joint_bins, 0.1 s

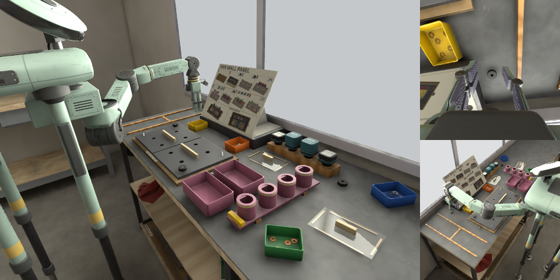R joints -61 109 93 68 71 95 3, 778 271 87, -1 -1 -100, 18 98 -1, 50. Torso joints 581. Base. Camera 94 -961 514, 48 77 -42, 83 -55 -7

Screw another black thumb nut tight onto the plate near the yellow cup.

134 126 131 121 130 126 123 107 128 128 128 128
